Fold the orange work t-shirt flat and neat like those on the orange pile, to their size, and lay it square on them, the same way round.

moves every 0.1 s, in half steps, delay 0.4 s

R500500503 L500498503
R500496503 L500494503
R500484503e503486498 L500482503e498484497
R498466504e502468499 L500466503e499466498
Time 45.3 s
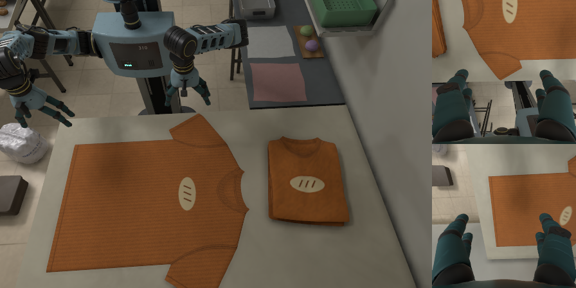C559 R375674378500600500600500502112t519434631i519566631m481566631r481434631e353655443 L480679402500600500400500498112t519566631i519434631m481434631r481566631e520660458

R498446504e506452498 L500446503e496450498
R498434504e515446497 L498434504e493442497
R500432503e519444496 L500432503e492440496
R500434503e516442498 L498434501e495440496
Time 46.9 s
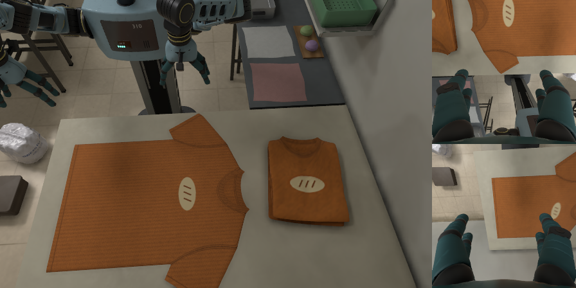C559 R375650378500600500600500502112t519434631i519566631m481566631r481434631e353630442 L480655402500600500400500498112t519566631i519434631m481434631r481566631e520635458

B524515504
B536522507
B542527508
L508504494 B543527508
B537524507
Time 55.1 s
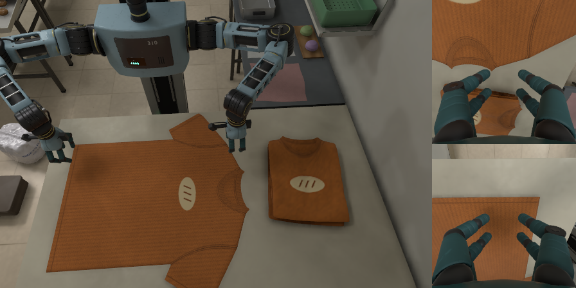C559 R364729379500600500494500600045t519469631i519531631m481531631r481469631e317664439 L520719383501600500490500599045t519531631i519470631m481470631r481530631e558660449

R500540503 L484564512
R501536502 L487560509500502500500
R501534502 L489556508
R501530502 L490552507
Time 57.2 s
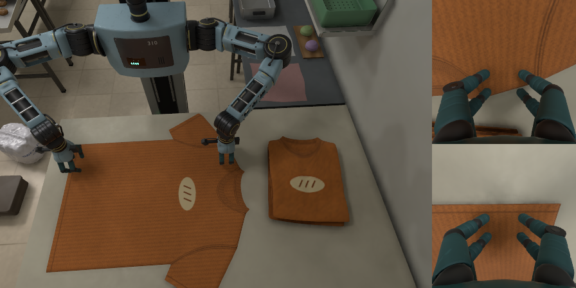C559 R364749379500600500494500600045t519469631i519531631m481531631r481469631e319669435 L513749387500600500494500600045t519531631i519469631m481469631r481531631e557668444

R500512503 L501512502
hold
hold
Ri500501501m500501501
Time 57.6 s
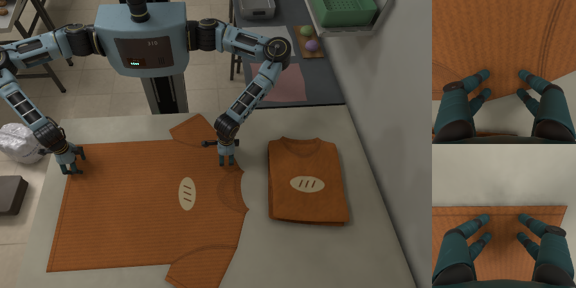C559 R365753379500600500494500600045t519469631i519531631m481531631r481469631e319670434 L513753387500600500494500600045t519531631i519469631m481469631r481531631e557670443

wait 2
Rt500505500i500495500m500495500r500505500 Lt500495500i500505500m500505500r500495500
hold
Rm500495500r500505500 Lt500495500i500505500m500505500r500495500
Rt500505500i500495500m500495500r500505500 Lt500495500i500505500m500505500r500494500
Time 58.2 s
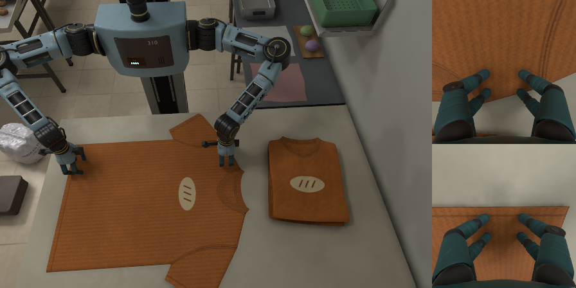C559 R365753379500600500494500600045t519469631i519530631m481530631r481469631e319670434 L513753387500600500494500600046t519531631i519469631m481469631r481531631e557670443

Rm500495500r500505500 Lt500495500i500505500m500505500r500494500
Rt500504500i500495500m500495500r500505500 L500504503t500495500i500505500m500505500r500494500
Rt500504500i500496500m500495500r500505500 Lt500495500i500505500m500505500r500494500
Rt500504500i500496500m500495500r500505500 Lt500495500i500505500m500505500r500494500
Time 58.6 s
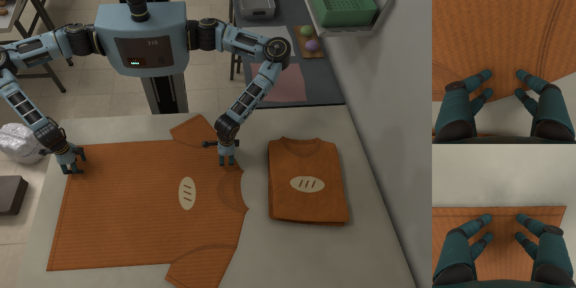C559 R365753379500600500494500600037t519473631i519527631m481527631r481473631e319670434 L513753387500600500494500600038t519526631i519473631m481473631r481526631e557670443

Rt500504500i500496500m500495500r500505500 Lt500495500i500505500m500505500r500494500
Rt500504500i500496500m500495500r500505500 Lt500495500i500505500m500505500r500494500
Rt500504500i500496500m500496500r500505500 Lt500495500i500505500m500505500r500494500
Rt500504500i500496500m500496500r500505500 Lt500495500i500505500m500505500r500494500
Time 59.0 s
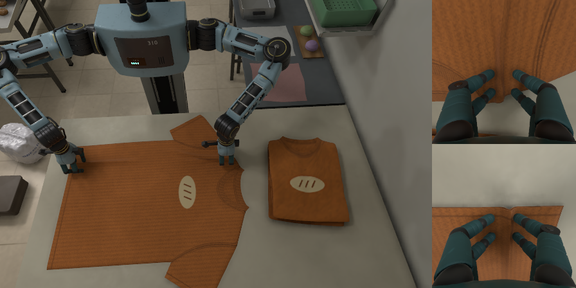C559 R365753379500600500494500600028t519478631i519522631m481522631r481477631e319670434 L513753387500600500494500600027t519520631i519478631m481478631r481520631e557670443

Rt500504500m500496500r500504500 Lt500495500i500505500m500505500r500494500
Rt500504500i500499500m500496500r500504500 Lt500495500i500505500m500505500r500494500
Rt500504500i500502500m500496500r500504500 Lt500495500i500505500m500505500r500494500
Rt500504500m500496500r500504500 Lt500495500i500506500m500506500r500494500
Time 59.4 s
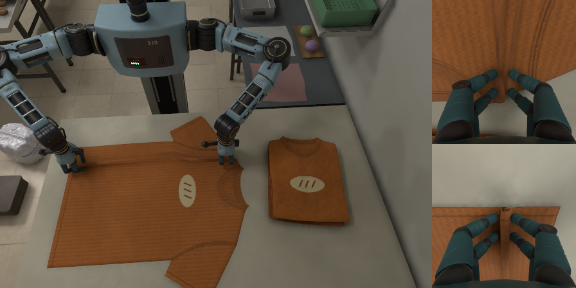C559 R365753379500600500494500600019t519483631i519518630m481517631r481483631e319670434 L513753387500600500494500600016t519514631i519483631m481483631r481513631e557670443

Rt500504501i500502501m500496501r500504501 Lt500495500i500506500m500506500r500494500
Rt500504501m500501501r500504501 Lt500495500i500507499m500507499r500493499
Rt500505500r500505500 Lt500498499i500504498m500504498r500496498
Rt500506500r500506500 Lt500486493i500522489m500522489r500478488
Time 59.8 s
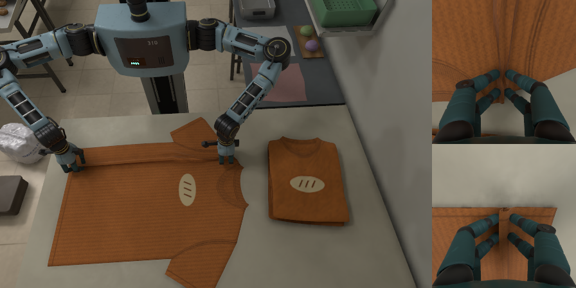C559 R365753379500600500494500600013t519487631i519517630m481513631r481487631e319670434 L513753387500600500494500600007t519509631i519486632m481487632r481507632e557670443

Rt500506500i500501500m500501500r500506500 Lt500476485i500537476m500537476r500464474
Rt500505500r500506500 Lt500470478i500545464m500545464r500456461
Rt500505500r500506500 Lt500470479i500544465
Rt500502499i500498500m500497499r500503499 Lr500457462
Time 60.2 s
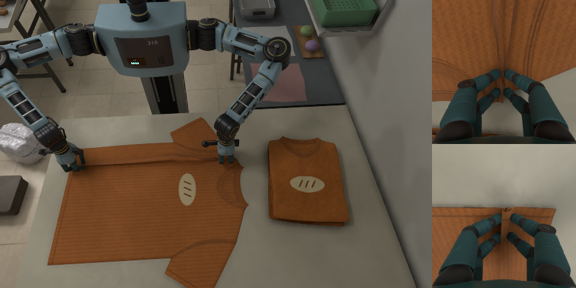C559 R365753379500600500494500600009t519493631i519518631m481513631r481491631e319670434 L513753387500600500494500600004t519507632i519487632m481487632r481506632e557670443

Rt500512493i500480492m500479491r500519489 Lm500544465
Rt500522485i500464481m500464478r500533476
Rt500527479i500457470m500456467r500540464
Ri500458471
hold
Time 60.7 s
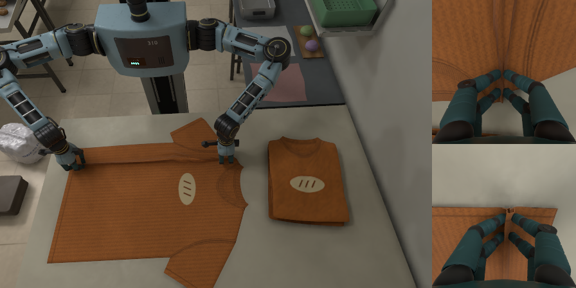C559 R365753378500600500494500600005t519498632i519519631m481515632r481495632e319670434 L513753387500600500494500600001t519506631i519489631m481488632r481505632e557670443

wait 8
R498496501 L501496502
R499486498 L500486500
R499474496 L500472497
R499462496 L501462494
R500454493 L500454493
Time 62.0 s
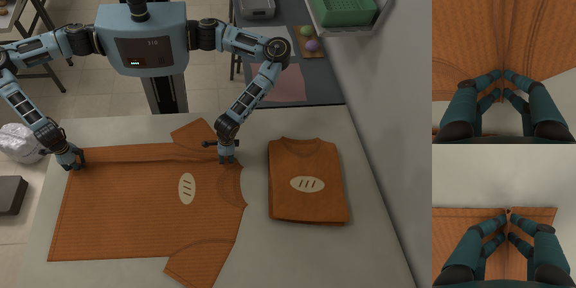C559 R365753379501600500494500600000t518499630i519516630m481513631r481497631e319670434 L513753387500600500494500600001t519506631i519489631m481488632r481505632e557670443

R500452490 L500452490
R502450486 L501452487
R502450482 L502450482
R500448480 L502448479
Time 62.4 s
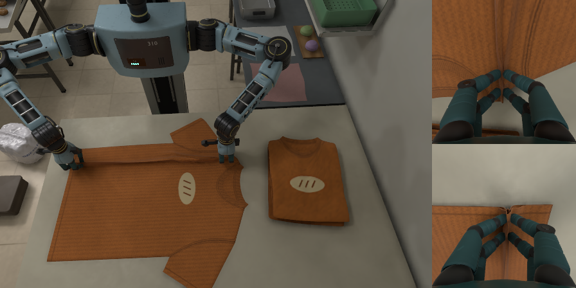C559 R365749378500600500494500600000t518499630i519516630m481513631r481497631e319669434 L513749386500600500494500600001t519506631i519489631m481488632r481505632e557669443

R501446474 L503448476
R501448474 L502448472
R502450469 L501450470
R501452467 L501452467
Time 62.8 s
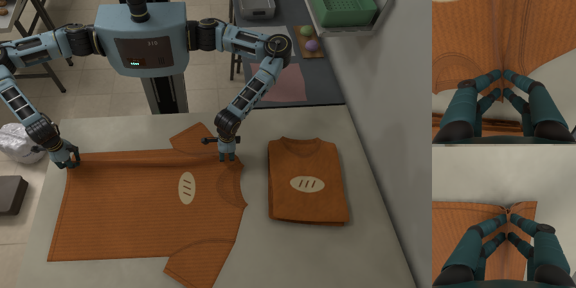C559 R365742375500600500494500600000t518499630i519516630m481513631r481497631e319668434 L513742384500600500494500600001t519506631i519489631m481488632r481505632e557667444

R503456466 L501454467e484480477
R501458467 L501458467e483476480
R502462469 L502462469e482480478
R501468470 L504468470
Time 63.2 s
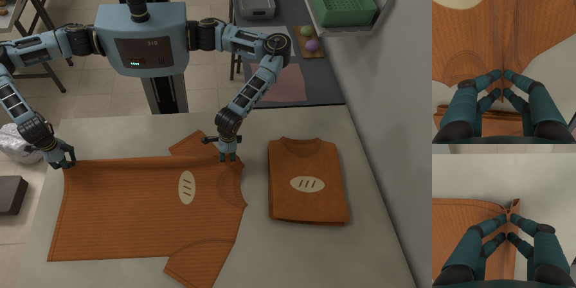C559 R365734371500600500494500600000t518499630i519516630m481513631r481497631e321665433 L513734379500600500494500600001t519506631i519489631m481488632r481505632e556665442

R503472473 L503472473
R502482482 L502482482
R501490492
hold
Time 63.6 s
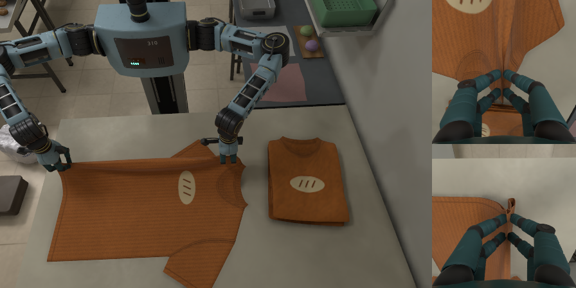C559 R365728365500600500494500600000t518499630i519516630m481513631r481497631e323663429 L514727374500600500494500600001t519506631i519489631m481488632r481505632e553662439

hold
hold
hold
hold
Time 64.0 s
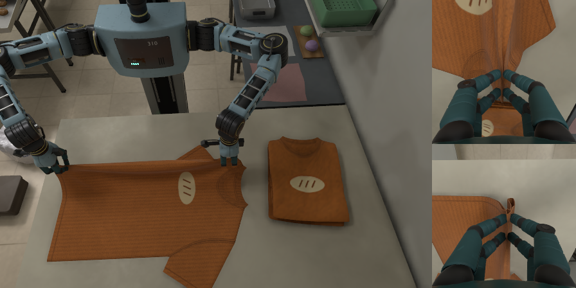C559 R365725362500600500494500600000t518499630i519516630m481513631r481497631e325662427 L514725370500600500494500600001t519506631i519489631m481488632r481505632e552661437

hold
hold
L500498503
hold
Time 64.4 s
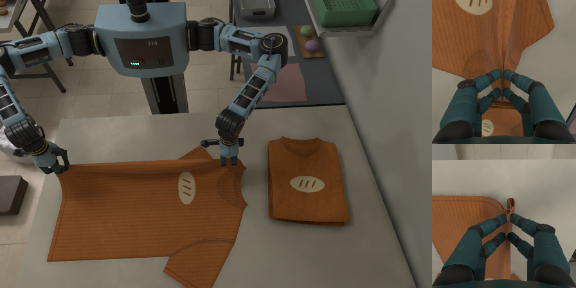C559 R365725362500600500494500600000t518499630i519516630m481513631r481497631e325662427 L514725370500600500494500600001t519506631i519489631m481488632r481505632e552661437

R499490496 L499490496
R499480488 L501480487498500501500
R499468478497500500500 L502468479
R502460472 L503460473496500501500
R501452467496500501500 L504452468
R502446464496500501500 L503448463494500499500
R502442462496500501500 L504442460
R503440459496500501500 L503440459494500499500
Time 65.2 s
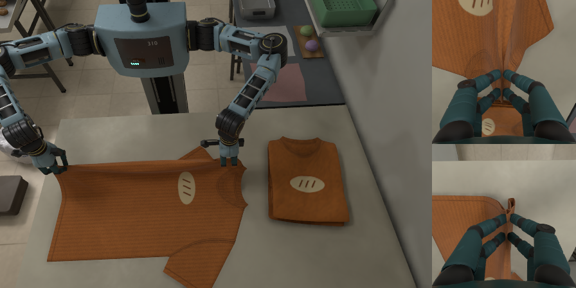C559 R365723361500600500494500600000t518499630i519516630m481513631r481497631e326661426 L514722369500600500494500600001t519506631i519489631m481488632r481505632e551660436

R503438456494500499500 L503438456
R503436456493500500500 L502436454494500499500
R502434454 L503436456494500499500
R503436456 L503436456494500499500
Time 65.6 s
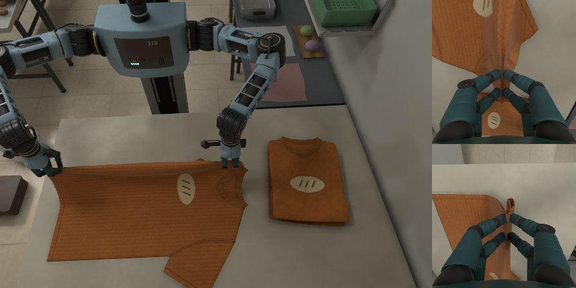C559 R366715355500600498494502600000t518499630i519516630m481513631r481497631e329659424 L514715363500600498494502600001t519506631i519489631m481488632r481505632e548658433

R501438457496500501500 L504436458494500499500
R503440459496500501500 L504440458494500499500
R502444462493500500500 L502444462494500499500
R502448464 L502448464
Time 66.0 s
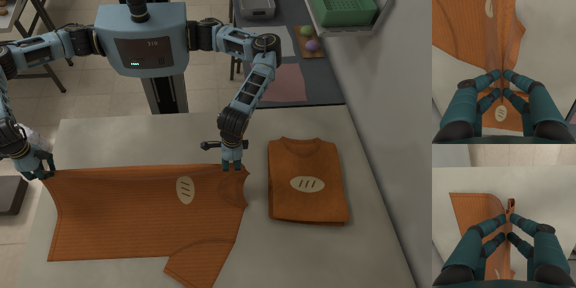C559 R366705347501600496494504600000t518499630i519516630m481513631r481497631e334655420 L515705355500600496494504600001t519506631i519488631m481488632r481505632e544655429

R502452469 L502452469
R501458474496500501500 L501458474496500498500
R502470482 L502470482
hold
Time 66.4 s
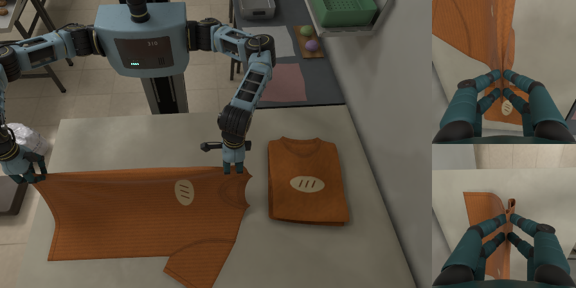C559 R366696340501600494494506600000t518499630i519516630m481513631r481497631e340652416 L515696348500600493494507600001t519506631i519488631m481488632r481505632e538652425

L500492500497500500500
hold
hold
hold
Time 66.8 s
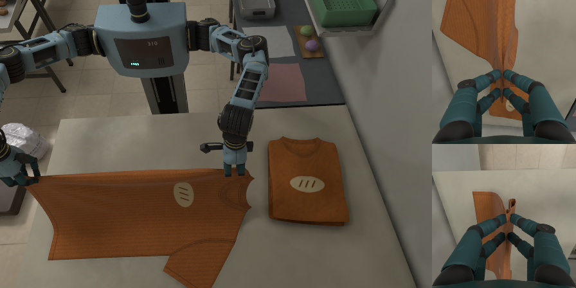C559 R367689335501600492494508599000t518499630i519516630m481513631r481497631e346650413 L516689343501600492494508600001t519506631i519488631m481488632r481505632e532650422

hold
hold
hold
hold
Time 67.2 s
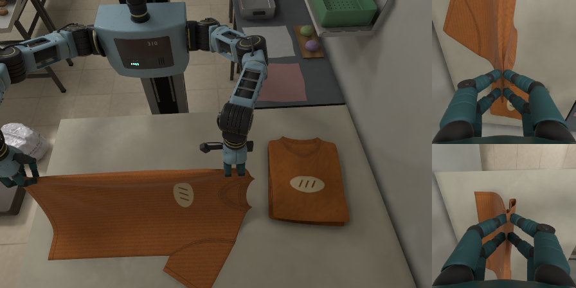C559 R367688335500600491494509599000t518499630i519516630m481513631r481497631e347650412 L516688343501600491494509599001t519506631i519488631m481488632r481505632e531650421

hold
hold
hold
hold
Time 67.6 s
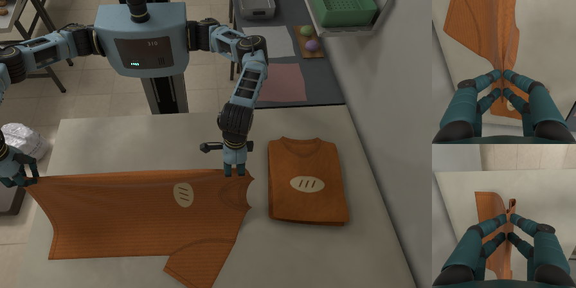C559 R367689335500600491494509599000t518499630i519516630m481513631r481497631e347650412 L516688343501600491494509599001t519506631i519488631m481488632r481505632e532650421

hold
hold
hold
hold
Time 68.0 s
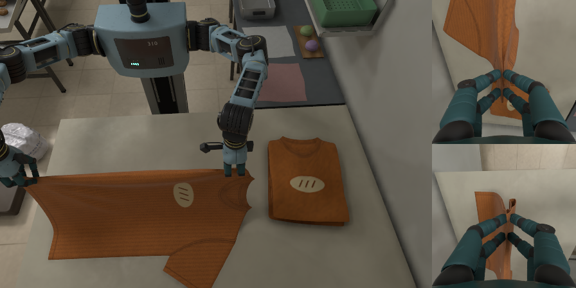C559 R367689335500600491494509599000t518499630i519516630m481513631r481497631e347650412 L516688343501600491494509599001t519506631i519488631m481488632r481505632e532650421

hold
R499506508 L500506507
R499514513 L499514513e508500504
R498522518 L500522517e516502508
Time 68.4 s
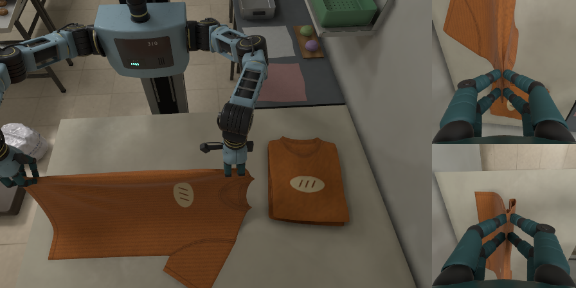C559 R367689335500600491494509599000t518499630i519516630m481513631r481497631e347650412 L516688343501600491494509599001t519506631i519488631m481488632r481505632e532650421

R498526521 L500526520
R497528524 L499528523
R499530526 L499530526
R498532528 L499532530
R499532533499500498500 L499534533498500501500
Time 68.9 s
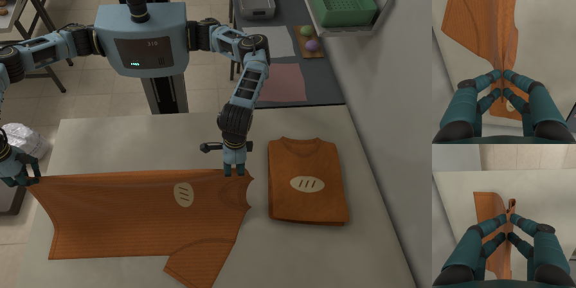C559 R367691336500600491494509599000t518499630i519516630m481513631r481497631e345651413 L516691344501600491494509599001t519506631i519488631m481488632r481505632e533650423

R498534536497500500500 L500534534
R498534538 L500534537497500500500
R498536538497500500500e469508525 L498536538497500500500
R497536541 L497536541
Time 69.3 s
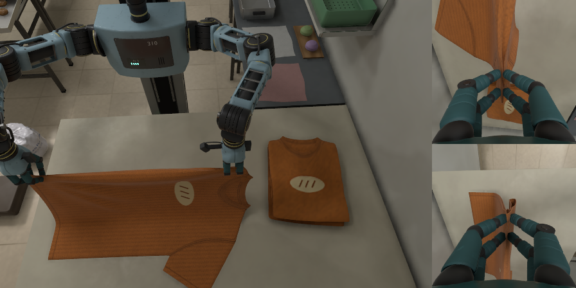C559 R366696340500600491494509599000t518499630i519516630m481513631r481497631e340652416 L515696348501600491494509599001t519506631i519488631m481488632r481505632e538651425

R497536544497500500500 L497536544498500501500
R498536546 L498536546498500501500
R498538548497500500500 L498538548497500500500
R498538548 L498538548497500500500
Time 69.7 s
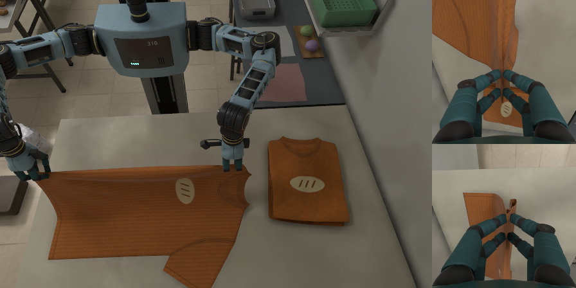C559 R366702345500599489494511599000t518499630i519515630m481513631r481496631e334654420 L515701353501599489494511599001t519506631i519488631m481488632r481505632e543653429

R496538550497500500500 L499540550497500500500e529512534
R497540551 L497540551
R496540552497500500500i500459471 L498540553496500501500
R497540554 L496540552
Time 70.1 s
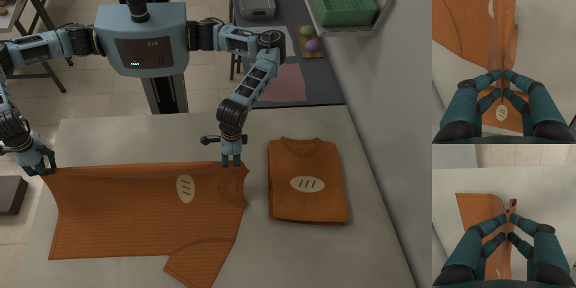C559 R366708352500599488494512599000t518499630i519515630m481513631r481496631e329656425 L515707360501599488494512599001t519506631i519488631m481488632r481505632e548656434

R497540551497500500500 L498540553
R497542551497500500500 L497540551498500501500
R497544551496500498500 L497542551497500500500
R497544551494500499500 L497544551494500499500
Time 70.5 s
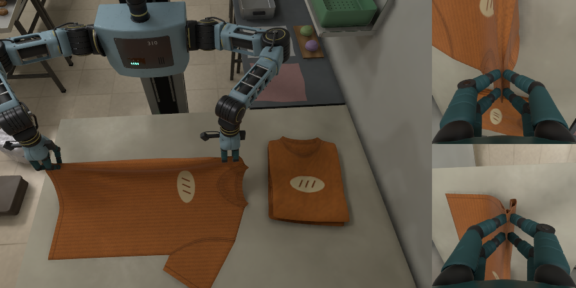C559 R365714359500599486494514599000t518499630i519515630m481513631r481496631e323659430 L514714367501599486494514599001t519505631i519488631m481488632r481505632e553658440

R497542551494500499500 L497544551493500500500
R497542551494500499500 L497544551493500500500
R498542548494500499500 L498542548493500500500
R498544548494500499500 L498544548
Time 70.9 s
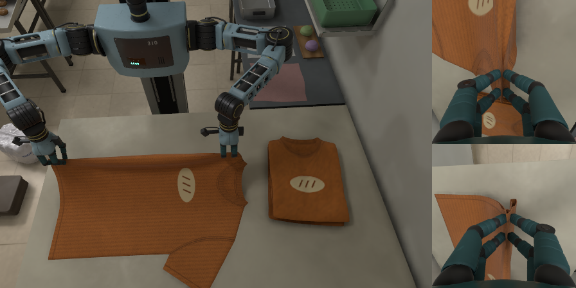C559 R365721367501599484494516599000t518499630i519515630m481513631r481496631e319663436 L514721375501599484494516599001t519505631i519488631m481488632r481505632e557661446

R498544548493500500500 L498544548494500499500
R498542548493500500500 L496542547493500500500
R496542547493500500500 L496540547
R498540546494500499500 L498540546493500500500
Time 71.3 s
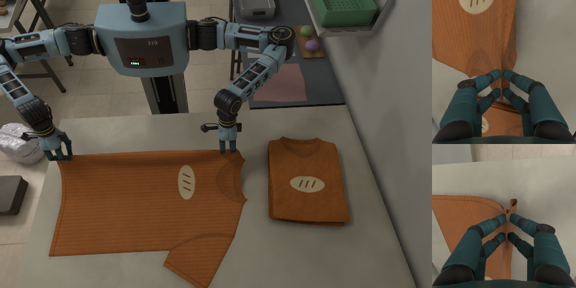C559 R364728374501598480494520598000t518499630i519515630m481513631r481496631e315667443 L514728382502598480494520598001t519505630i519488631m481488632r481504632e560665452

R497540544494500499500 L498540546
R499538543494500499500 L499538543493500500500
R497536541494500499500 L497538541
R497536541494500499500 L497536541493500500500
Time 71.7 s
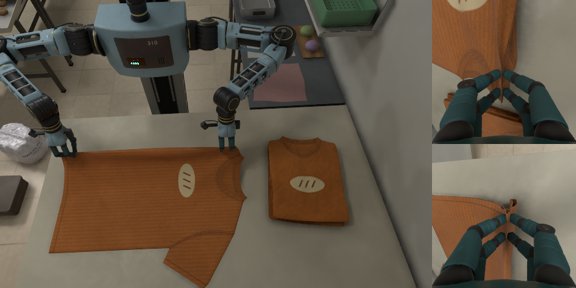C559 R364735381501597477494523597000t518499630i519515630m481513631r481496631e312672450 L513734389502597477494523597001t519505630i519488631m481488632r481504632e563669458

R498534538494500499500 L498534538
R498534538494500499500 L498534538494500499500
R498532536496500501500 L498532536
R497530534496500501500 L497530534496500501500
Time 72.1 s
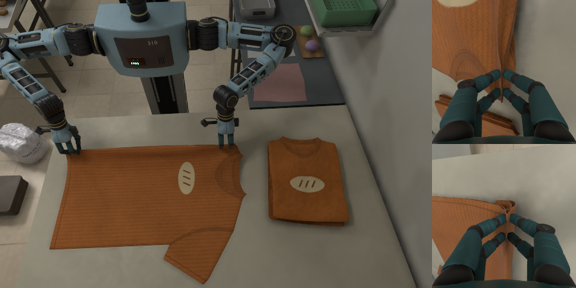C559 R364741388502596474494526596000t518499630i519515630m481513631r481496631e311675456 L513741396502596473494527596001t519505630i519488631m481488632r481504632e564673464

R498526531 L499528533497500500500
R498524531497500500500 L499526530497500500500
R500522527 L500524527
R499520526 L499520523
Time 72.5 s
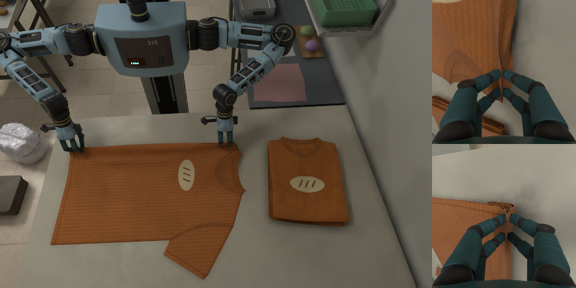C559 R363746393502596471495529595000t518499630i519515630m481513631r481496631e310677462 L512746401502596471495529595001t519505630i519488631m481488632r481504632e565675469

R500514517 L500514514
hold
hold
R500502503 L500500503
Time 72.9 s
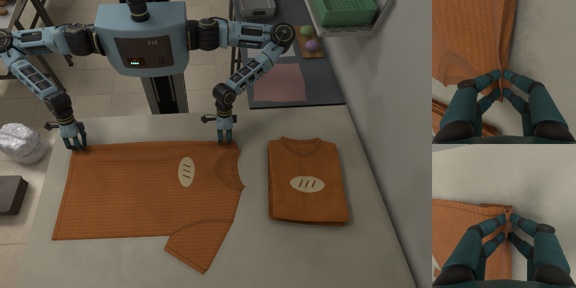C559 R363750397502595470494530595000t518499630i519515630m481513631r481496631e310679466 L512750406502595470495530595001t519505630i519488631m481488632r481504632e565677472

hold
hold
hold
hold
Rt500523483i500463476m500461472r500536470 Lt500475484i500540471m500540470r500462468
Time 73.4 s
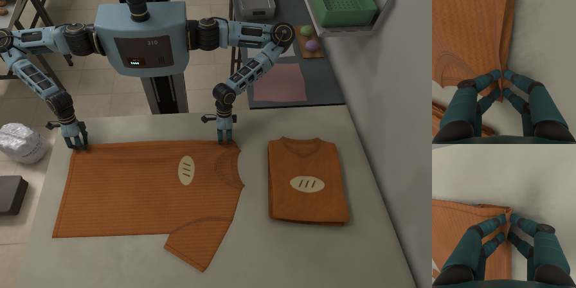C559 R363752399502595470494530595000t518499630i519515630m481513631r481496631e310679468 L512752407502595470495530595001t519505630i519488631m481488632r481504632e565677473

R498498501t500503495i500481491m500481489r500514489 L501498502t500494494i500520488m500520487r500484487
Rt500479501i500506500m500508499r500484499 L501496502t500517500i500492498m500492498r500515498
R498496501t500471501i500517501m500519500r500473500 Lt500525501i500481500m500480500r500526500
Rt500471501i500522502m500523501r500471500 L501496502t500525501i500476501m500477501r500528500
R501494502t500486500i500514501m500515501r500482500 L501496502t500514500i500484501m500484501r500518500
Rt500497500i500505500m500505500r500494500 L500494500501500502500t500504500i500494500m500494500r500506500
R501494502 L498494501t500499500m500499500
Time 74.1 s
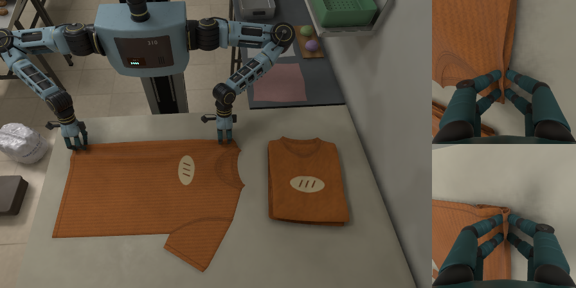C559 R363751399502595470495530595010t518488630i519514629m481514629r481490630e310679468 L512751407502595470495530595011t519514630i519487630m481487630r481511630e565677473

R500494503503500500500 L498494501m500501500
L500494503
R500496503 L500494503502500499500
R501496502
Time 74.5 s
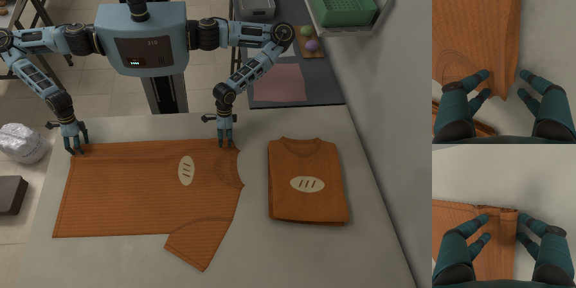C559 R363751399502595470495530595047t518468631i519532631m481532631r481468631e310679468 L512751407502595470495530595048t519533631i519468631m481468631r481532631e565677474

R501496502 L501496502
R500494500 L501496502
R500484500503500500500 L500486503503500500500
R500474500507500500500 L500474503508500501500
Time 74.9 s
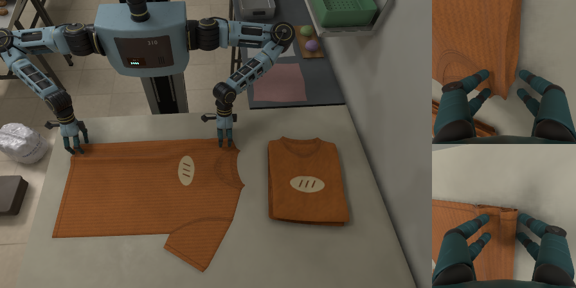C559 R363750399502596471495529595046t518469631i519531631m481531631r481468631e310679468 L512750407502596471494529595047t519532631i519468631m481469631r481531631e565677474

R500462497513500501500 L499460498511500502500
R501456494516500501500 L499454496513500501500
R500452490516500501500 L500452490516500501500
R501452487516500501500 L501452487517500500500
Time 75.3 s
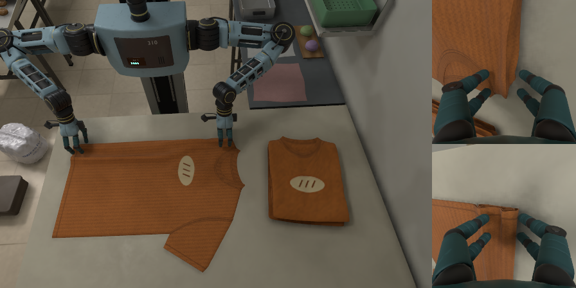C559 R363749399502596472494529596046t518469631i519531631m481531631r481468631e310679468 L512749407502596472495528596047t519532631i519468631m481469631r481531631e565677474

R500452483516500501500 L500454483516500501500
R502454479513500501500 L500454480513500501500
R502456472512500499500 L500456473511500502500
R503458466510500500500 L503456466510500500500
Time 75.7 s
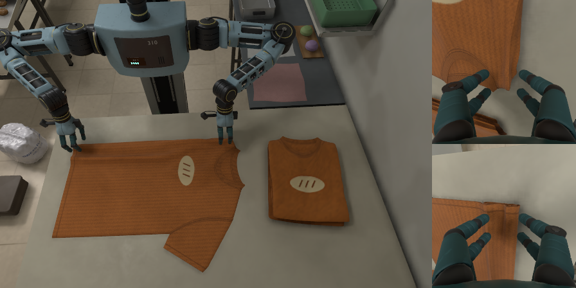C559 R363742398501598479494521598046t518469631i519531631m481531631r481468631e310678465 L512742406501598479494521598047t519532631i519468631m481469631r481531631e565676472

R503460459510500500500 L503458456510500500500
R502460452511500502500 L504462450510500500500
R503464446510500500500 L502464444510500500500
R504466440510500500500 L503466442510500500500
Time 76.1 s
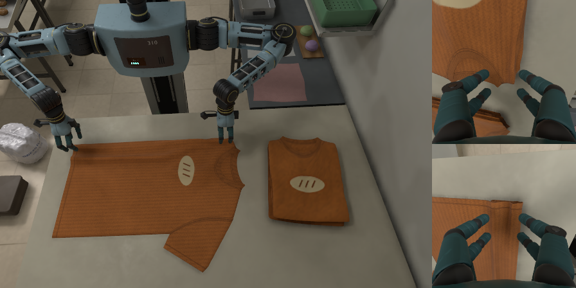C559 R363735394501599486494514599046t518469631i519531631m481531631r481468631e310675459 L512735403501599486494514599047t519532631i519468631m481469631r481531631e564673466

R505470438508500501500 L502470437508500501500
R505474435508500501500 L504476436508500501500
R505480435506500501500 L504482436507500500500
R505486438506500501500 L503484439507500500500
